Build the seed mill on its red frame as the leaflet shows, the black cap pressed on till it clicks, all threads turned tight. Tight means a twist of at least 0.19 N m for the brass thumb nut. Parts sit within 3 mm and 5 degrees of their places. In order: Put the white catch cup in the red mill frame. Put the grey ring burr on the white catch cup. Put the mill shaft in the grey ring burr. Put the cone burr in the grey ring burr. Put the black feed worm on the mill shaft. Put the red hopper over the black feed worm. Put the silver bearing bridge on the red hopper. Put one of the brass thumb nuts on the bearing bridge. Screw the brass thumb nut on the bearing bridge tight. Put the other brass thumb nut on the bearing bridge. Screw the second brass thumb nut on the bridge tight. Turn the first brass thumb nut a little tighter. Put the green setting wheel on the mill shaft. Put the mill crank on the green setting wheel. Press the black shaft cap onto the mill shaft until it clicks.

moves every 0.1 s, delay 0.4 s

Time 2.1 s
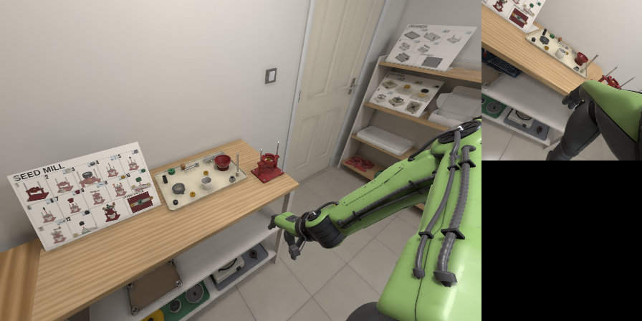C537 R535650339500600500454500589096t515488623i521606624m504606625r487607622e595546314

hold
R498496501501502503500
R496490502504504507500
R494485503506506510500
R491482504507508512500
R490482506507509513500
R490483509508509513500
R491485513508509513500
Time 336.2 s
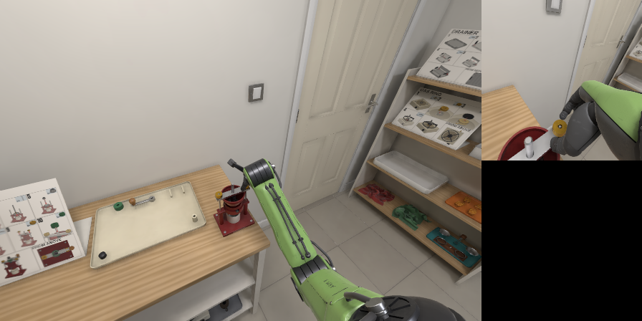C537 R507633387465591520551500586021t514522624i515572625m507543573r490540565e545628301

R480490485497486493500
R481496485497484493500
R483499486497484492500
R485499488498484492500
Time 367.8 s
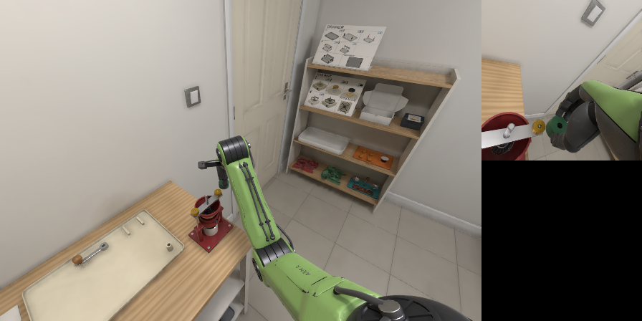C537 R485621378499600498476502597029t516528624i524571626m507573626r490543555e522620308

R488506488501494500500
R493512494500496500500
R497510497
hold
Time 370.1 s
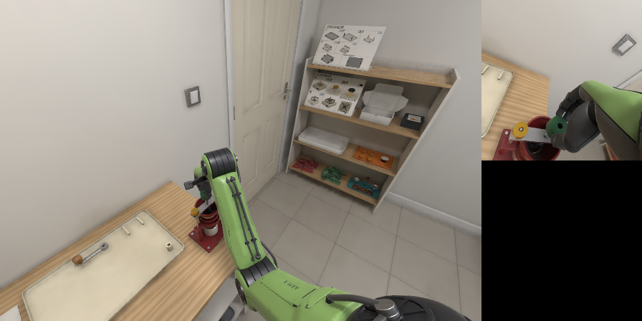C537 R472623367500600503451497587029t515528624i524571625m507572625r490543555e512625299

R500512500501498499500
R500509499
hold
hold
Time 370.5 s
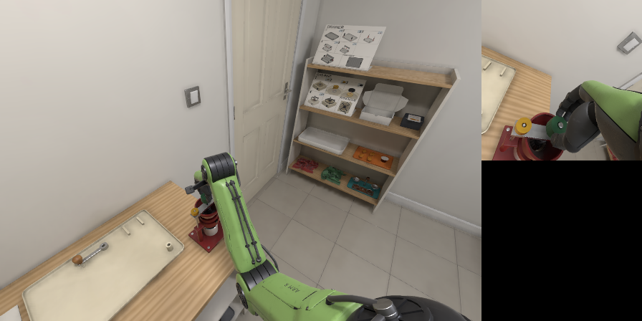C537 R472628367502600503449498586029t515528624i524571625m507572625r490543555e512626297

hold
R500500500t500506499i499495499m500499500
Rt500501500i500499500m500499500
Rt500499500i500502500m500502500
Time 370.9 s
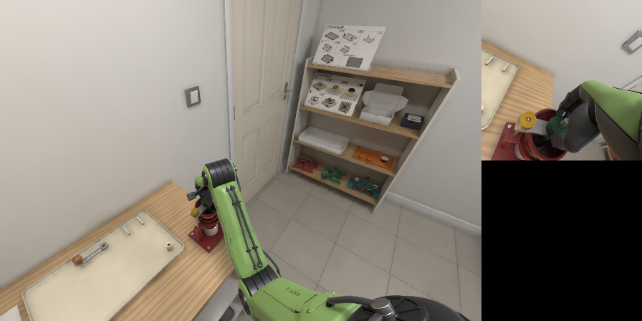C537 R472632367502600504447498585029t515528624i524571625m507572625r490543555e513628295

Rt501498500i500503500m500503500
Rt500497500i500504500m500504500
Rt500492500i500504500m500504500r500499503
Rt500493500i500502500m500501500r500498506
Rm500499500r500497507
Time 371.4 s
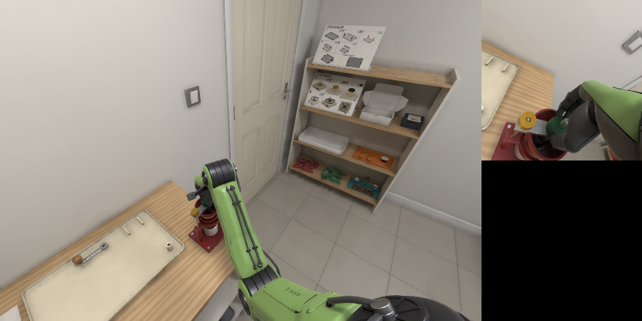C537 R472632367502600504447498585032t515526625i524572625m507573625r490543555e513628295

Ri500499500r500498506
Rr500499505
R500496500r500500503
R499490500
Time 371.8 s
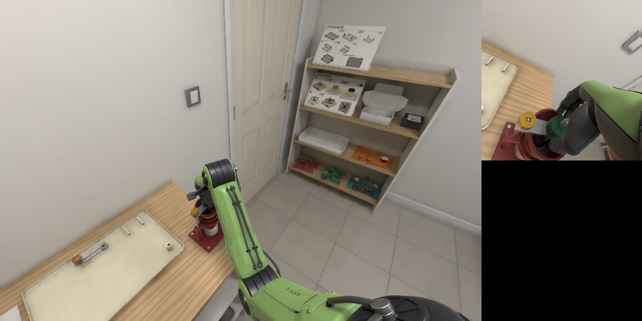C537 R472632367502600504447498585042t515520625i524576625m507577625r490542558e513628295

R499485500
R499482499
R500482499
R499480499500499500500
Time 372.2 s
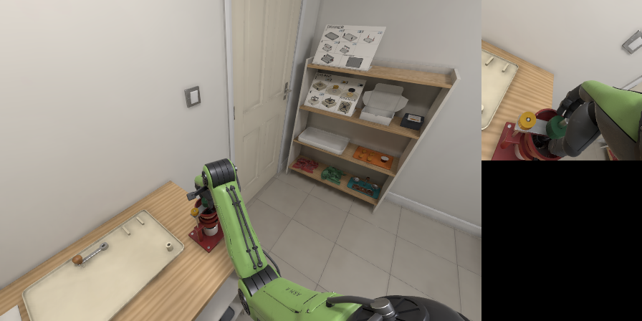C537 R472631367502600504447498585043t515518625i524576625m507576625r490540565e513628295

R499484499
hold
Rr500500501
hold
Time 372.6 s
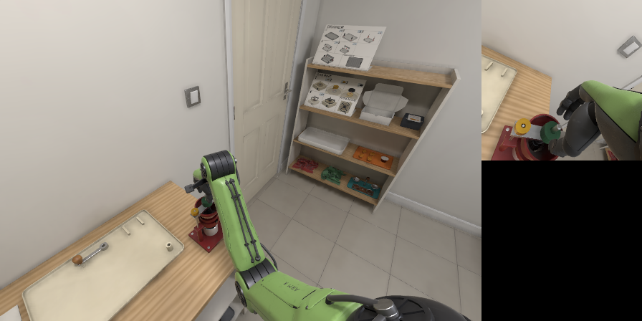C537 R472624367502600504447498585043t515518625i524576625m507576625r490540565e511625299

hold
B500500502
B500500511
B500500524
R499500500 B500500537
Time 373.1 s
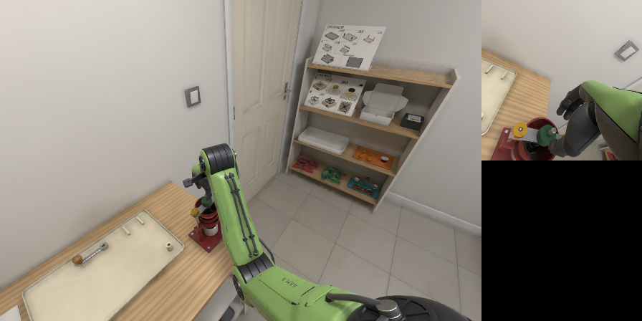C537 R472620366502600504446498584043t515518625i524576625m507576625r490540566e510623300

R498500500 B500500548
B500500558
R499499500 B500500565
B500500571
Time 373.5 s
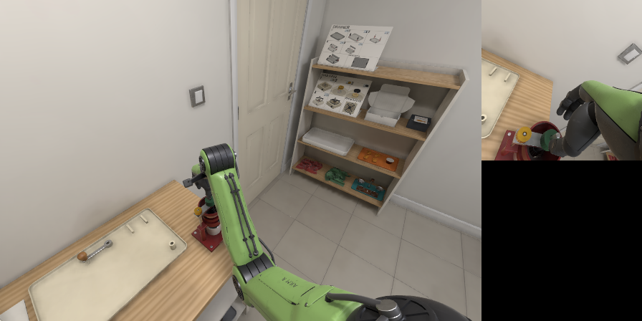C537 R472620366502600504446498584043t515518625i524576625m507576625r490540566e510623300

R499500499 B500500575
B500500578
B500500577
B500500574
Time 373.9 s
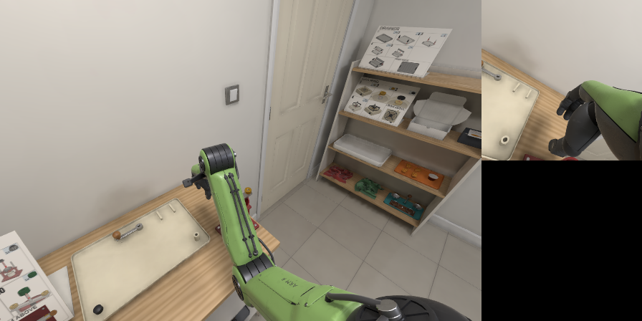C537 R471620366502600504446498584043t515518625i524576625m507576625r490540566e510623300

B500500569
B500500563
B500500554
B500500543
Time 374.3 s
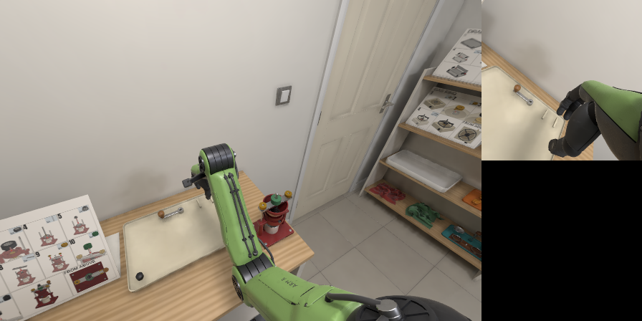C537 R471620366502600504446498584043t515518625i524576625m507576625r490540566e510623300

R501500500 B500500532
B500500520
hold
R501499500
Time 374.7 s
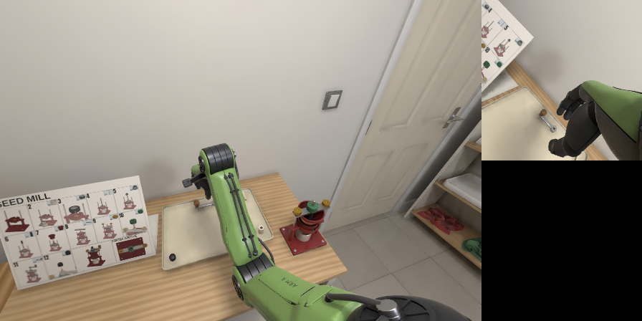C537 R471620366502600504446498584043t515518625i524576625m507576625r490540566e510623300

hold
hold
hold
R500502502t500501500m500499500
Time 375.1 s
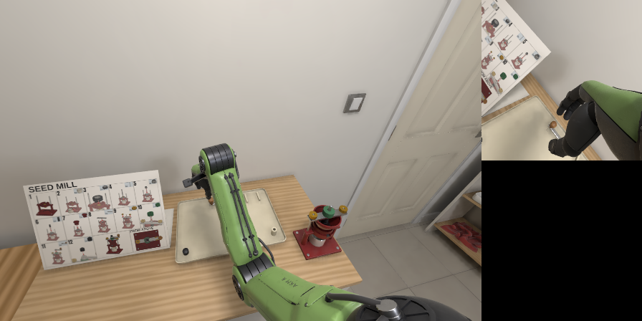C537 R472620366502600504446498584043t515518625i524576625m507576625r490540566e510623300

R499510515500503500500t500505500i500495500m500495500
R500521530499506500500m500495500
R502529539499508500500t500505500i500495500m500495500
R504533542499509501500t500503499i500499500m500498499r500500499
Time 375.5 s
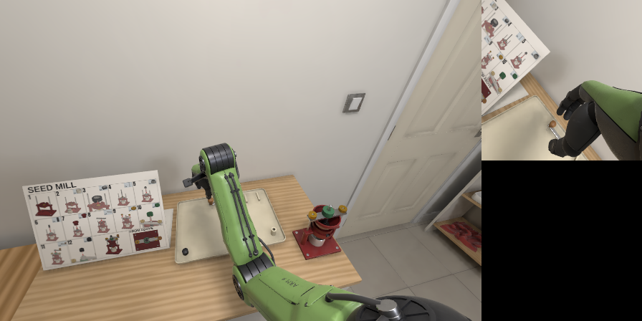C537 R472620366502600504446498584043t515518625i524576625m507576625r490540566e510623300

R508536540500510501500t500509498i499496499m500495498r500500498
R511537538500510501500t500502500i500499500m500498500r500500499
R515538536500510501500t500506499i500496500m500497500r500500499
R518538533500509501500t500496501i500501501m500502501r500500501
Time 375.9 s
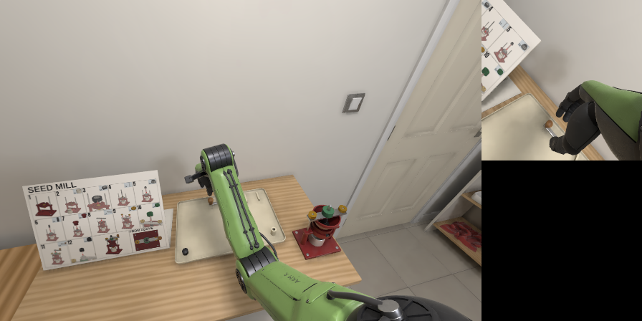C537 R472628377503600502453500588033t515523625i524571625m507571625r490540566e512621304

R520538529501509501500
R520536524501508501500i500502500
R518532517501506501500
R515529512501505501500
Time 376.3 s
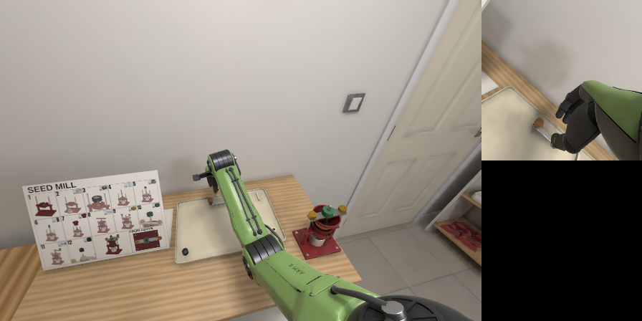C537 R476643393502600500466501594026t515528624i524568625m507568625r490540565e516618309

R511525507
R507520504500502500500
R504512502500501500500
R501504501
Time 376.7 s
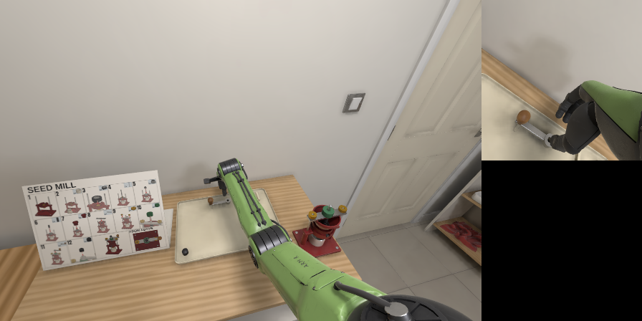C537 R484659403501600500477501597030t515525624i523569625m507569625r490540566e520615313

hold
hold
R500507499
R499514499500499500500
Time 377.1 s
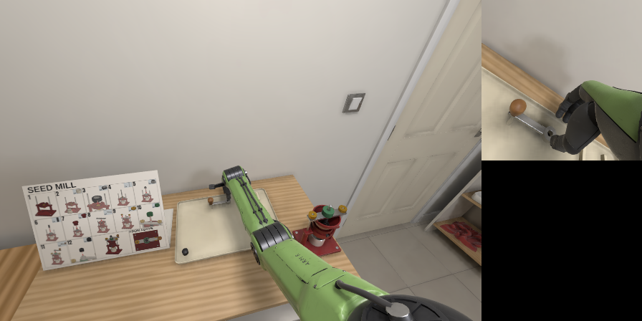C537 R487667406500600499480501598030t515524624i524570625m507569625r490540566e521614314

R499516499
R499514499
R499512499
R499509499500499500500
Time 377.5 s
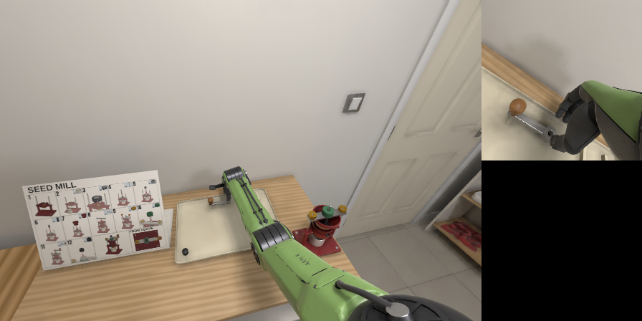C537 R487669406500600500480500598030t515524624i524570625m507569625r490540566e521614314

hold
hold
hold
Rt500505500i500495500m500495500
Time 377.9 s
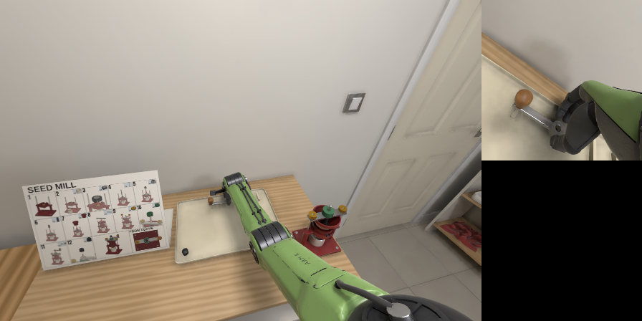C537 R487675405500600500479500598030t515524624i524570625m507569625r490540566e520614315

hold
Rt500505500i500495500m500495500
Rt500504500i500495500m500495500
Rt500499500i500495500m499500500
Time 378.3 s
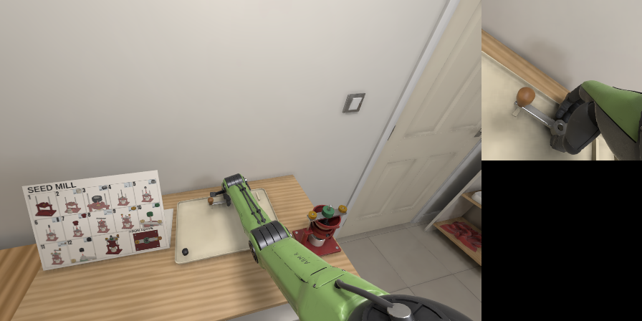C537 R486676405500600500478500598030t515525624i524569625m507569625r490540566e519613315

Rt500505499i500498499m500497499
Rt501517495i499494498m499492497r500500498
Rt502524492i498492497m500490496r500500497
R500496500i498491497
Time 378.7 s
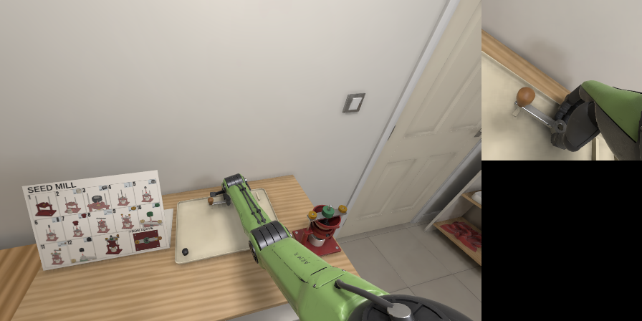C537 R486676405500600500478500598021t515528625i524564626m507564626r490540566e520613315

R500487500500501500500i498490497m500488495r500500497
R501478501r500500497
R502470502500502500500
R505464503500504501500r500500497
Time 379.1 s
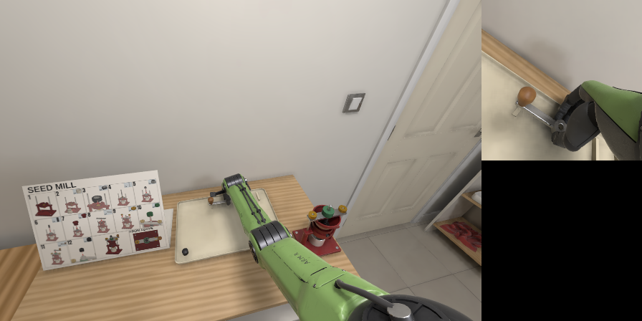C537 R486676405500600500478500598018t516531624i524563625m506564625r490540564e520613315

R509458503500506501500
R512455503500507501500t501524491i499489496m499487494r500501497
R513452502500508502500t502526490i498487496m499485494
R514453499499508502500t502529488i498486495m499484493r500501498
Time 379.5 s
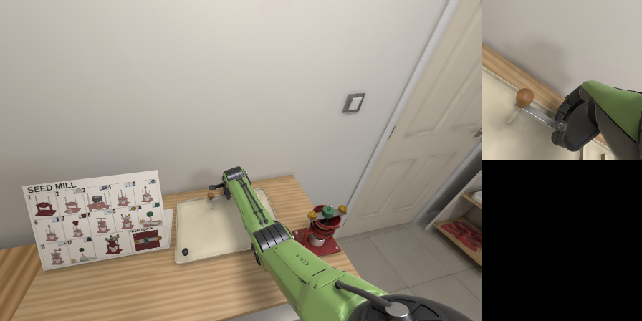C537 R487666406500600500481500598018t516531624i523562625m506564625r490540560e521615314

R516453496499509502500r500501499
R516454494500509502500r500501499
R516456491500508502500r500501499
R514459489499508502500
